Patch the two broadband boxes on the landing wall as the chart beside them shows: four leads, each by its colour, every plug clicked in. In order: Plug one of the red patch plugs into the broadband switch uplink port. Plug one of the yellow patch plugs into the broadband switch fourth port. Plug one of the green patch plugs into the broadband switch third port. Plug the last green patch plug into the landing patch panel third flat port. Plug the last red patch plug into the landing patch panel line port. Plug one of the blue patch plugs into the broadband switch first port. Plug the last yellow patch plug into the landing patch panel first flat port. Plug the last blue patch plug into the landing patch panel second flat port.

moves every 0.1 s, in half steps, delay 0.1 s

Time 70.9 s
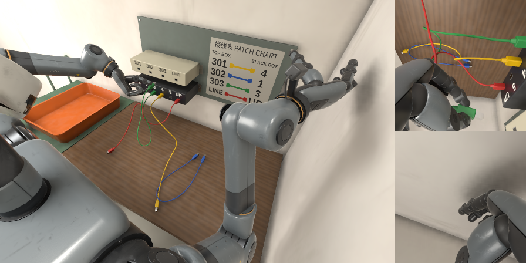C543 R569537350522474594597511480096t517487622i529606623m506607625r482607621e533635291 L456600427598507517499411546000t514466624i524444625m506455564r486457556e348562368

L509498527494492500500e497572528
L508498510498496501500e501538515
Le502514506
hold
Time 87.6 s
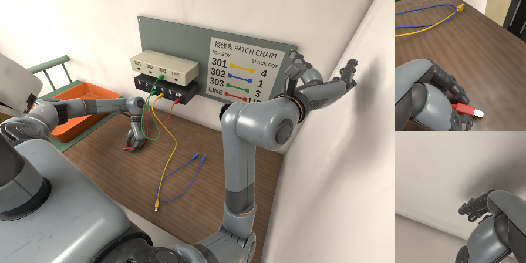C543 R569537351522474594597511480096t517487622i529606623m506607625r482607621e533635291 L425679410449581471428478565004t517468624i525440626m506456575r487460566e374608388

Lt501492498i499509497m500500499r500500499
Lt501487496i499514495m500500497r500500497
Lt501490497i499510497
Lt501493498i499508497m500500497r500500497
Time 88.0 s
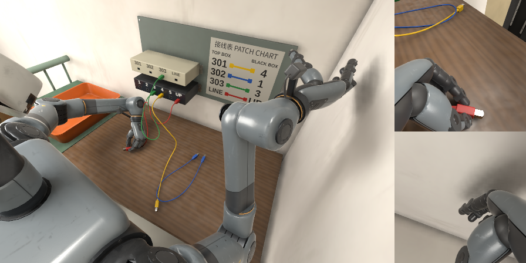C543 R569537351522474594597511480096t517487622i529606623m506607625r482607621e533635291 L425679410449581471428478565001t516467624i524443625m506456573r487460564e374608388

Lm500500497r500500497
Lm500500497r500500497
Lt502492498m500500497r500500497
hold
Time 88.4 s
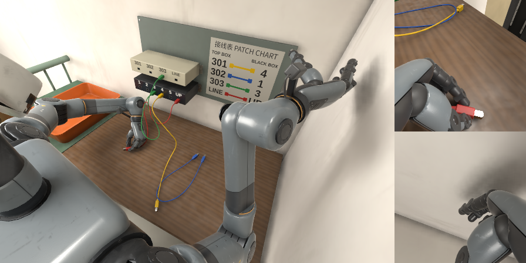C543 R569537351522474594597511480096t517487622i529606623m506607625r482607621e533635291 L425679410449581471427478565001t515467624i524443625m506456568r487460560e374608388

Lm500500497r500499498
L500498500
L500492500
L500482500
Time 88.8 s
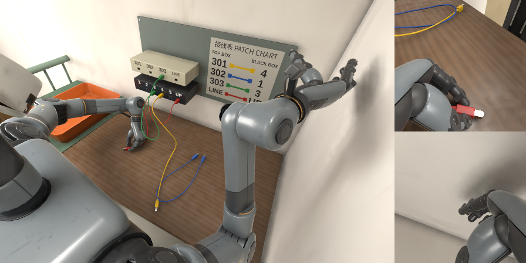C543 R569537351522474594597511480096t517487622i529606623m506607625r482607621e533635291 L425679410449581471428478565001t516467624i524443625m506456566r487459558e374608388

L501464497
L503444497503504497500
L506422494509512490500
L511404490515518487500
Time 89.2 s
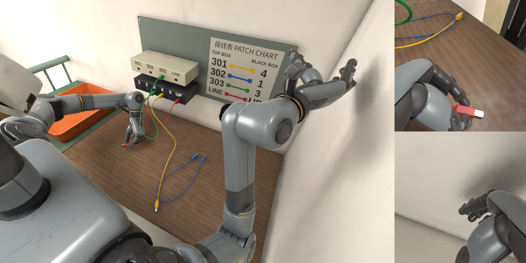C543 R569537351522474594597511480096t517487622i529606623m506607625r482607621e533635291 L426667410451584476429478567001t516467624i524443625m506456566r487459558e370602388

L516392484519526481500r500499499
L521386482523534475500t502490498i499509497m500499499
L523386482526538470500t502488497i499511496m500499498r500499499
L524390483528540470500t502487496i499512495
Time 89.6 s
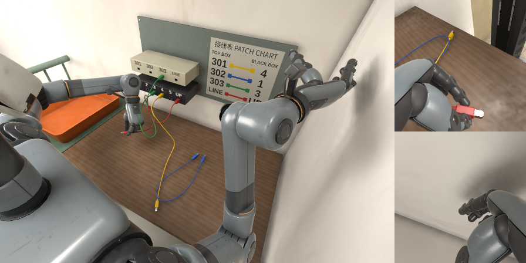C543 R569537351522474594597511480096t517487622i529606623m506607625r482607621e533635291 L431641407468594505445477580001t515467624i524443625m506455564r486458557e362589386

L525398485528540470500t503486496i499514495
L525404485528540470500t503488496i499512495r500500499
L525414487530538469500t503487496i499514495
L525420492530538469500t503488496i499512495
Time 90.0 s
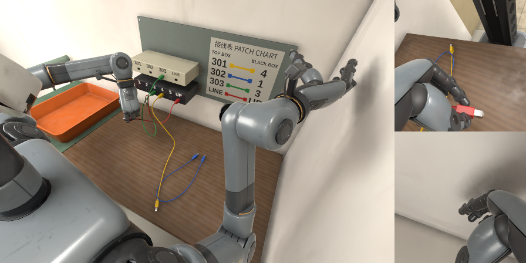C543 R569537351522474594597511480096t517487622i529606623m506607625r482607621e533635291 L438620405496594533464468588001t515467624i524444625m506455564r486457557e357578382

L525428494528540470500t503486496i499513495
L526436495528540470500t503485496i499515494
L527446499530540469500t503485495
L530452501530540469500
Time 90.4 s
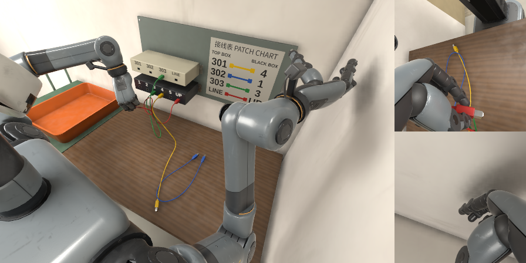C543 R569537351522474594597511480096t517487622i529606623m506607625r482607621e533635291 L444608405525585547480457588001t515467624i524444625m506455564r486457556e352570376

L530460502530540469500
L531468504530540469500t503488496i499513495
L532476508530540469500t504486496i499514494e491412436
L533482510532540468500t504485496i499515494e497434448
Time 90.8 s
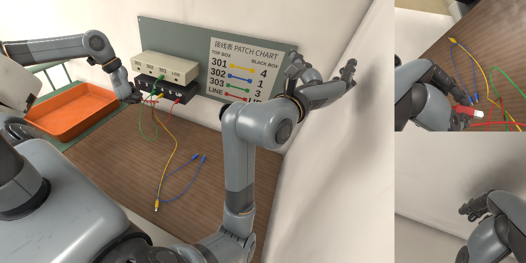C543 R569537350522474594597511480096t517487622i529606623m506607625r482607621e533635291 L453600406562561550496439579001t515467623i524444625m506455564r486457556e348556365

L534490514531540466500e495474472
L534498520529540467500e493500492
L535506524530540469500
L535512524530538469500
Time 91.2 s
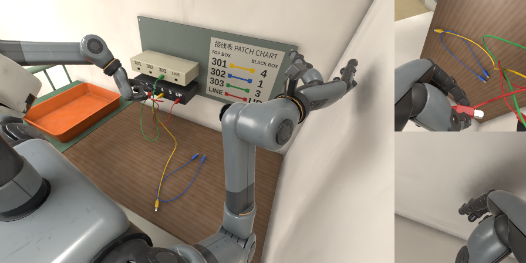C543 R569537351522474594597511480096t517487622i529606623m506607625r482607621e533635291 L462599409587533537501424565001t515467624i524444625m506455564r486457556e347555362

L538512532526536472500
L537510542525532475500
L534508550519524481500t503489497i499511496
L527506550515516487500t503488496i499512495
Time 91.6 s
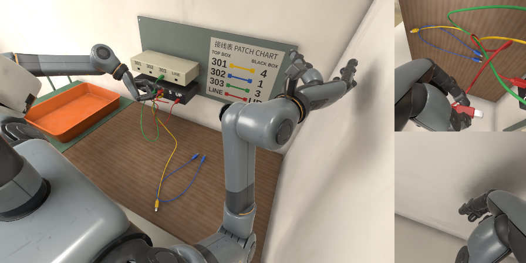C543 R569537351522474594597511480096t517487622i529606623m506607625r482607621e533635291 L469600417596514522500415553001t515467624i524444625m506455564r486457556e349567372

L519502538509510490500t503492498i500508497
L512500523504506494500t502493498
Lm500500501r500500501
L501498502
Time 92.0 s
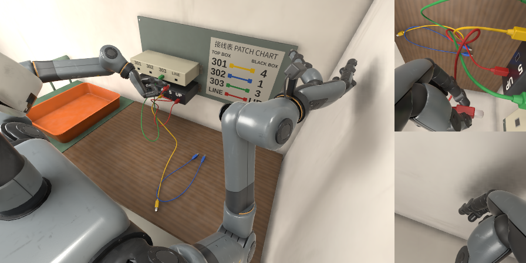C543 R569537351522474594597511480096t517487622i529606623m506607625r482607621e533635291 L472600422598508517499413549002t516467624i524443625m506455564r486457557e352574377

hold
hold
L504500505t502492498
L508500512t502491498
L511500521497500499500m500500499
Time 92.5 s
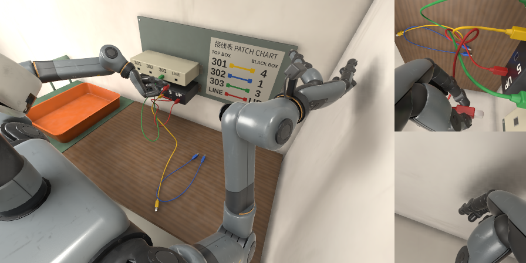C543 R569537350522474594597511480096t517487622i529606623m506607625r482607621e533635291 L473600424598508517499413549002t516467624i524444625m506455565r486457557e353575378

L515500527497500497500
L516502528497500497500
L516500528
L513498521497500499500
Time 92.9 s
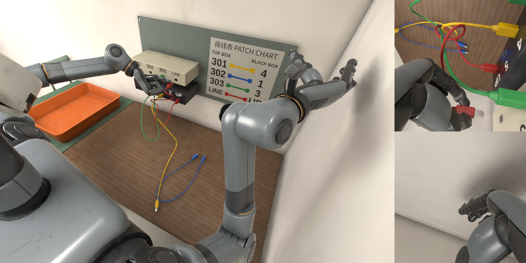C543 R569537351522474594597511480096t517487622i529606623m506607625r482607621e533635291 L476600429598507517498414551002t516467624i524443625m506455564r486457557e358580383

L509498514
L504500507
hold
hold
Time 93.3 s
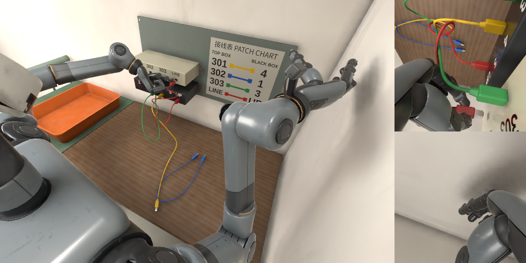C543 R569537351522474594597511480096t517487622i529606623m506607625r482607621e533635291 L478600432598507517497415552002t516467624i524443625m506455564r486457557e360582384

L501500502
L501500504
L502500506499502498500
L502500506
L504500507
